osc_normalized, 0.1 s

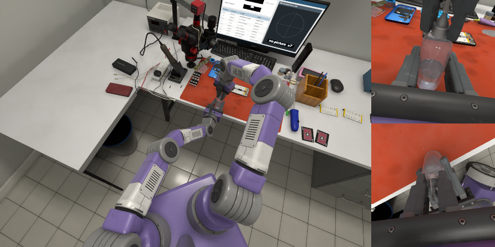R 512 -425 109, 0 0 -100, -91 -42 0, 18. L 510 -423 53, 66 -73 -17, -74 -67 0, 38. Camera 31 -24 886, 45 -18 -88, -37 -93 0

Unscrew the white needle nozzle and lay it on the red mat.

[-0.001, -0.003, 0.000, -0.004, 0.001, 0.288, 1.00, 0.000, 0.000, 0.000, 0.000, 0.000, 0.000, 0.28]
